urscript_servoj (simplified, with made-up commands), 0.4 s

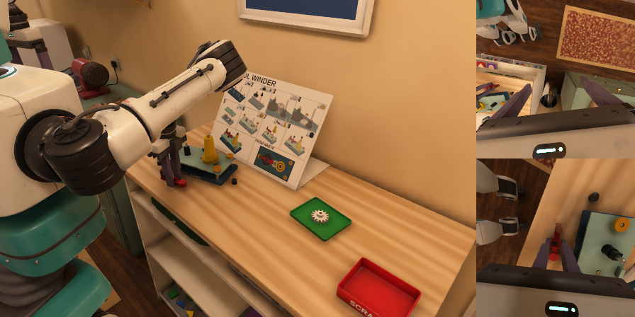R joints 103 14 -124 98 -81 59 -11, 424 -54 854, 0 0 -100, 100 -3 0, 26. L joints -12 118 30 110 121 -94 32, 363 369 1133, 0 0 -100, 0 100 0, 128. Torso joints 386. Base. Camera -193 -625 1454, 74 40 -54, 46 -89 -3
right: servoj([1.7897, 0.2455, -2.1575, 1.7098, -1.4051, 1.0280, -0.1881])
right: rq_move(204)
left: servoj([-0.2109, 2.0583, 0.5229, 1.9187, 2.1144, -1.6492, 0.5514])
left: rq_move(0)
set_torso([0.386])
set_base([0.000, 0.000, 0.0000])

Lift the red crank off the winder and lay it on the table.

right: servoj([1.7869, 0.2445, -2.1581, 1.7068, -1.4073, 1.0268, -0.1895])
right: rq_move(172)
